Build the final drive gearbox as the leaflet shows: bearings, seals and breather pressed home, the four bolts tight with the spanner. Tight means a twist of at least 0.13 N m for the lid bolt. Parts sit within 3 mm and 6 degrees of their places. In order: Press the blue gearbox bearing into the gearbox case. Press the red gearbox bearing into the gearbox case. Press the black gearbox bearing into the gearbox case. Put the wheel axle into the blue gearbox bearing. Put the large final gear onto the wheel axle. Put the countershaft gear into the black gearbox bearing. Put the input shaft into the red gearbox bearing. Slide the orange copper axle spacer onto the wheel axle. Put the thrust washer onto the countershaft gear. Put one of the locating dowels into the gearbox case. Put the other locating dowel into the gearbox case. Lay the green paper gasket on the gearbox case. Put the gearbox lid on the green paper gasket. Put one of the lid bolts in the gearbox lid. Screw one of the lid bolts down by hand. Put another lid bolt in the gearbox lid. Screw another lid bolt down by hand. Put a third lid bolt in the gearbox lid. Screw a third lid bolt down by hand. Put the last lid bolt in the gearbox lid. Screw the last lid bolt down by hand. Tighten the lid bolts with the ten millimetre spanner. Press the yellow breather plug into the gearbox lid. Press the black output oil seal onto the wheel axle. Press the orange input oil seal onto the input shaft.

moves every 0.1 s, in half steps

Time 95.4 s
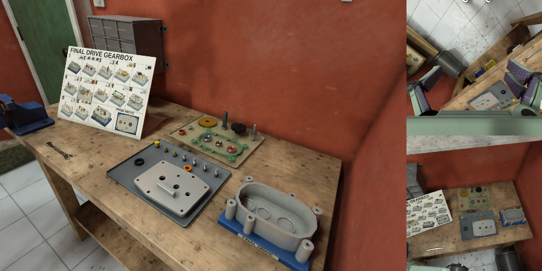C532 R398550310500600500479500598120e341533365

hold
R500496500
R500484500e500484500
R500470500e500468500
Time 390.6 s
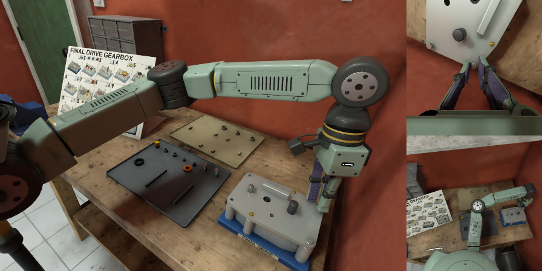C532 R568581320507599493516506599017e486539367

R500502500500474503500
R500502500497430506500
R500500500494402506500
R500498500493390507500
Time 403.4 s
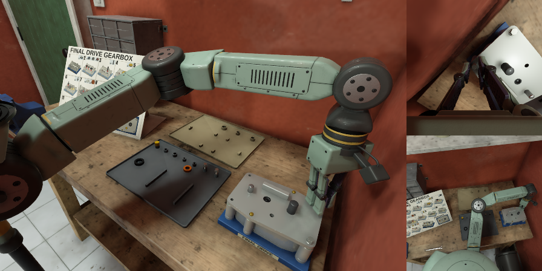C532 R568581320507600494404505473017e484531366

R500500500499476501483
hold
hold
hold
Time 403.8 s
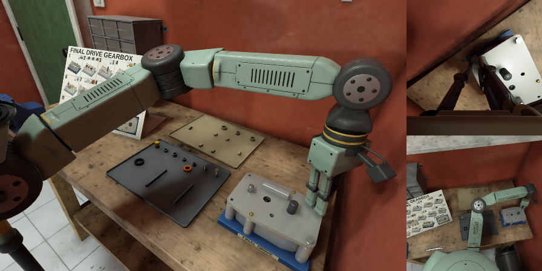C532 R568581320507600494407505463017e484530365

hold
hold
hold
hold
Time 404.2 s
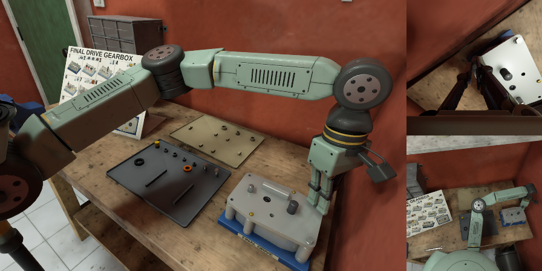C532 R568581320507600494407505463007e484530365

hold
hold
R497500500500508500500
R497500500503546497500
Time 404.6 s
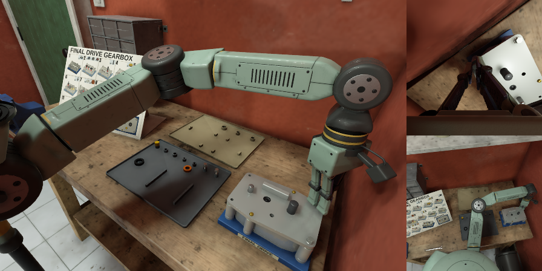C532 R568581320508600494406505465006e484531365

R497500500506588494500e503510503
R497500500507606493500
R497500500507610493500
R497500500510612493500
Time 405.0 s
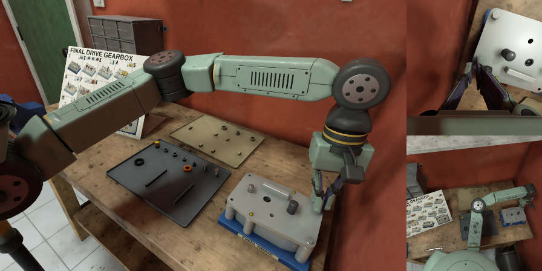C532 R568581320508599493407510536006e484534366

R497500500510612493500
R499498501509612492500
R499498501507612493500
R499498501509612492500
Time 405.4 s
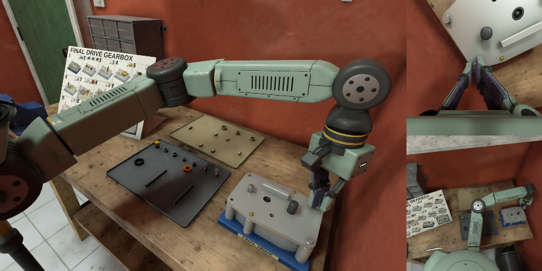C532 R568581320507600493467509594006e486537366

R500498503509602492500
R500498503506564494500
R500498503501520499500
hold
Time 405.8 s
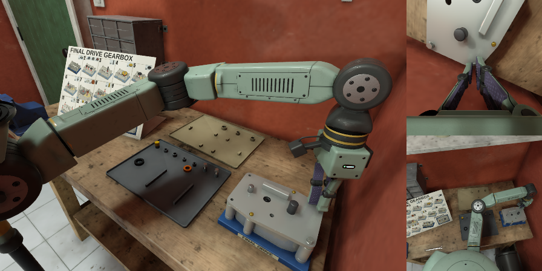C532 R568581320507600493515506599006e486539366

hold
R500498503501500499515
R500498503501500499511
R500498503500498500500
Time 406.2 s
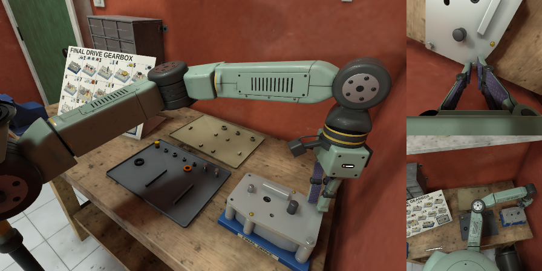C532 R568581320507600494516505599015e486539367

hold
R501502499500492500500
R501502499497454503500
R500500500494412506500
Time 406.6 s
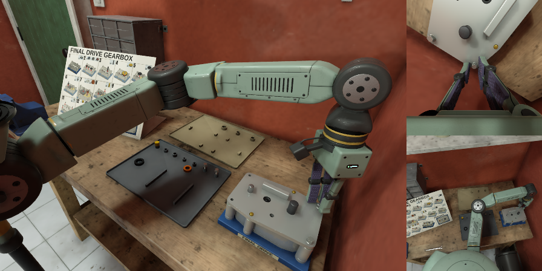C532 R568581320507600494492507599017e486538367

R500500500493392507500
R500500500491390508500
R500498500491390508500
R499500501493390507500
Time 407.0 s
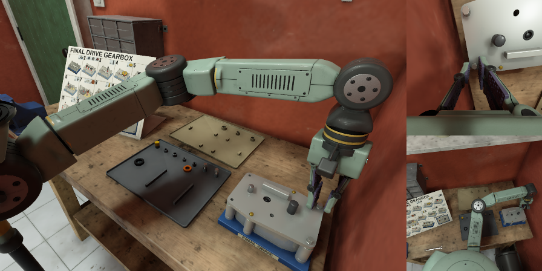C532 R568581320507600494420509559017e485536366

R500500500493390507500
R500500500491392508500
R500500500491388508500
R500500500493398507500e494476494
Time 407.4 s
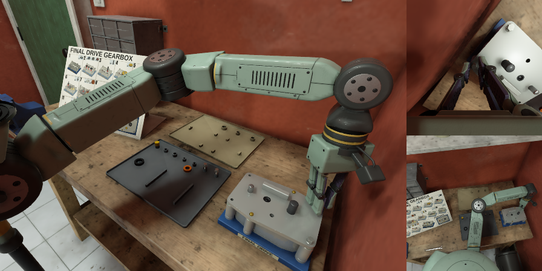C532 R568581320506600494402505482017e484532366

R500498500496436504500
R500498500499476501483
R500500500
hold
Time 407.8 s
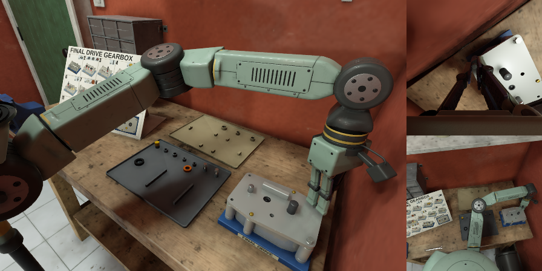C532 R568581320507600494407504463008e484530365

hold
hold
hold
R499500499500508500500
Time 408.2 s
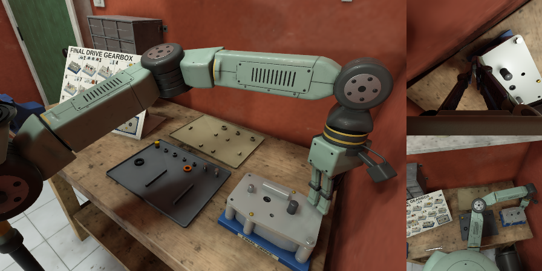C532 R568581320507600494407504463007e484530365

R497500500503544497500
R497500500506582494500
R497500500509598495500
R497500500509602495500
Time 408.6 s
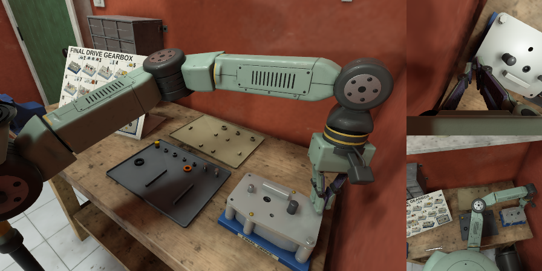C532 R568581320507600494403508522006e484532365

R497500500507604493500
R497500500507604493500
R499500501507604493500
R499500501507602493500
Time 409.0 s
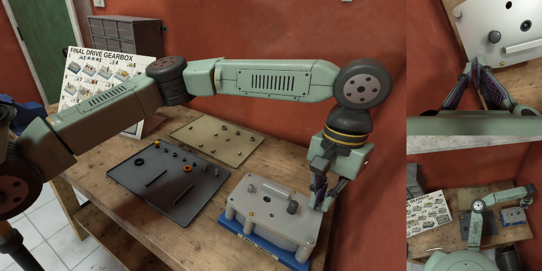C532 R568581320507600493447509585006e485536366

R499500501507604493500
R499500501507594493500
R500500503506558494500
R500500503503522497500
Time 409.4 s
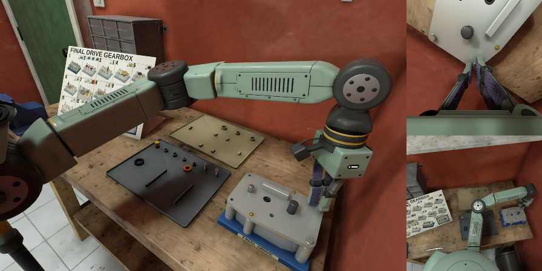C532 R568581320507600493500507600006e486538366

hold
hold
R500500503501516499500
R500500503503530497500
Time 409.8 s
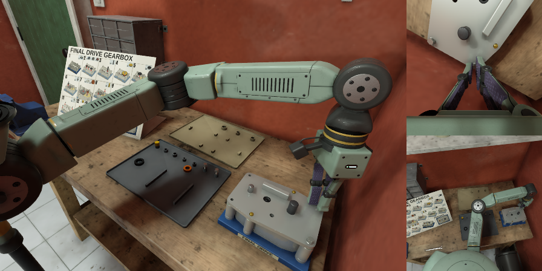C532 R568581320507600493509506599006e486539366

R500498503503520497500
hold
hold
R500498503500498500515
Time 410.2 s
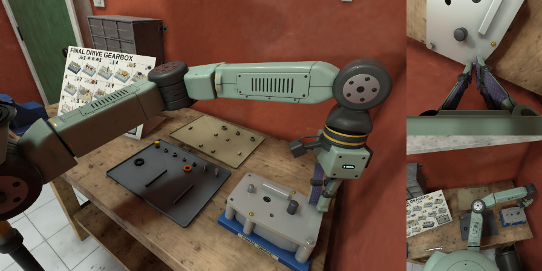C532 R568581320507600493516505599006e486539366

R500498503500498500511
hold
hold
R501502499500494500500
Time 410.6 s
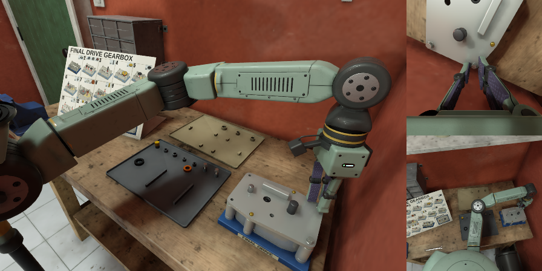C532 R568581320507600494514505599017e486539367

R500502500497462503500
R500500500496428504500
R500500500494412506500
R500500500494408506500
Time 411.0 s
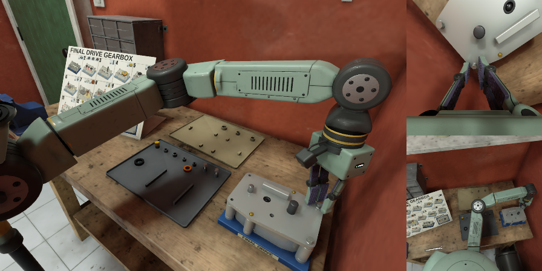C532 R568581320507600494462508592017e485537366

R500498500493408507500
R500500500493416507500
R500500500497448503500
R500500500500482500483
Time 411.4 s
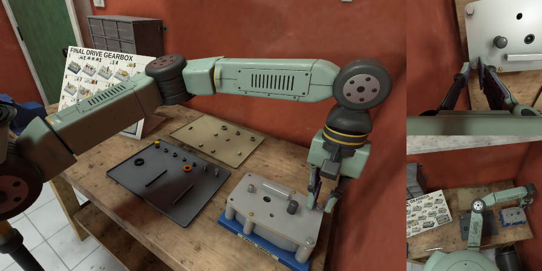C532 R568581320507600494422509562017e485535366

R500500500500498500500
R500500500
hold
R499498501500500500500
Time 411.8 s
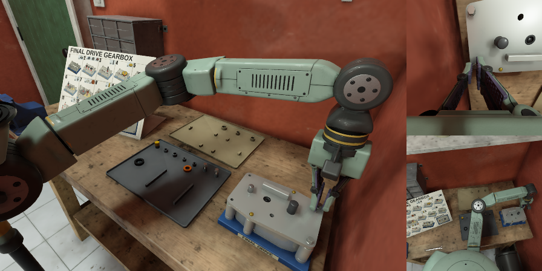C532 R568581320507600494422509562007e485535366

hold
hold
hold
R499498501501524499500
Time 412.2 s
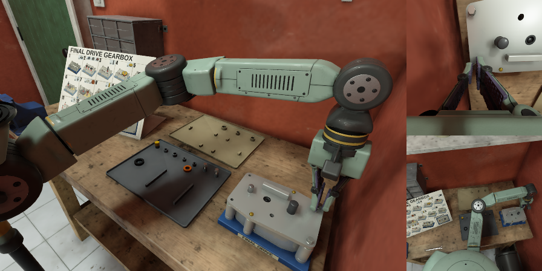C532 R568581320507600494424510564006e485535366

R499498501503546497500
R499498501504554496500
R499498501504556496500
R499498501504556496500
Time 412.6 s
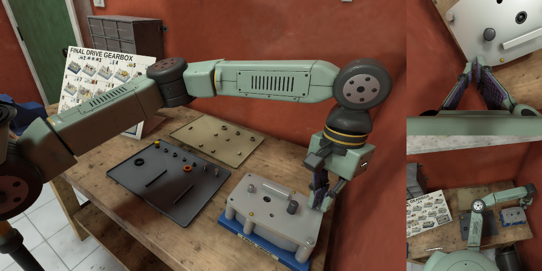C532 R568581320507600493455509589006e485537366

R499498501504554496500
R499498501504540496500
R500498503503526497500
R500500500499488501500
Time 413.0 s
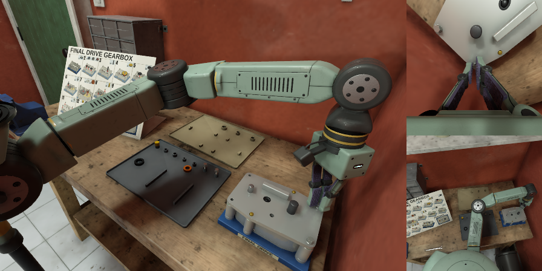C532 R568581320507600493478508597006e486538366

hold
hold
hold
hold
R500500500500500500515
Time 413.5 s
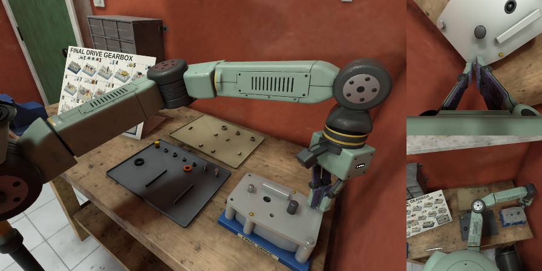C532 R568581320507600493470508595007e486538366

R500500500500500500511
R500500500
hold
hold
hold
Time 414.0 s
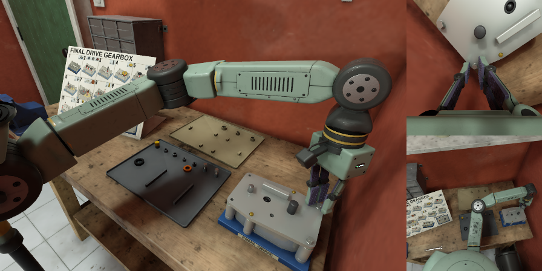C532 R568581320507600493470508595017e486538366

R500482500
R496464504
R478464518501498501500
R458476537503494503500
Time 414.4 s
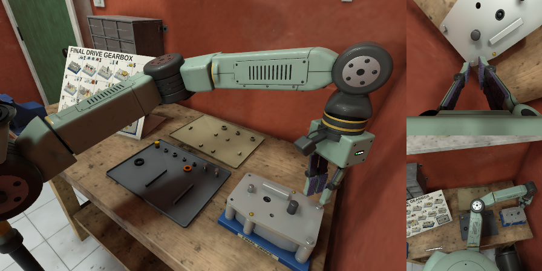C532 R565575323507600494469508595017e484535367

R437488558506492506500
R421498568505492509500
R415506570505492509500
R411510572505492509500
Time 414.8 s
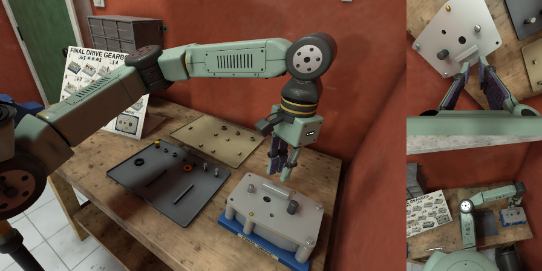C532 R547575337502600499463502593017e470533379

R410514568503490506500
R408518563501490504500
R405520563500490503500
R407518562499492501500
